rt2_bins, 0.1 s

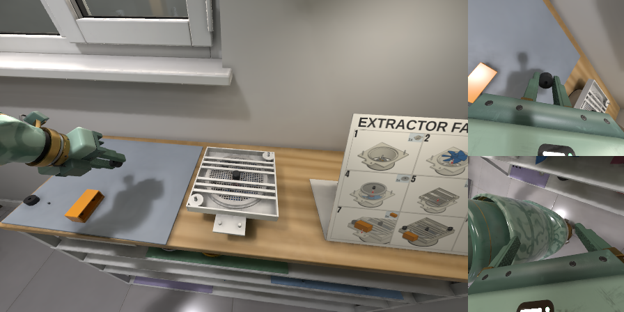R 140 -222 561, 19 51 -84, 61 -73 -31, 110. L 471 353 930, 57 -15 -81, 38 -82 42, 26. Base. Head 7 44. Camera 206 11 1246, 71 9 -70, 13 -99 0

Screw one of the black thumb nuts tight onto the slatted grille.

0 128 128 128 128 128 128 0 126 109 129 126 135 122 255 128 128 128 128 128
